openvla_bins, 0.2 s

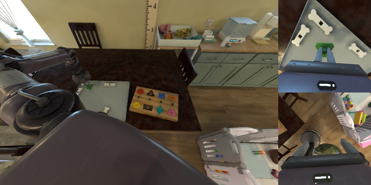R 551 205 303, 0 57 82, 82 47 -33, 110. L -419 -58 762, 0 57 82, 88 -40 27, 14. Base. Head 35 55. Camera 668, 0 -57 -82

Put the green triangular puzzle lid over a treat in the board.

128 128 128 128 128 128 255 159 123 114 129 125 124 25 128 128 128 128 128
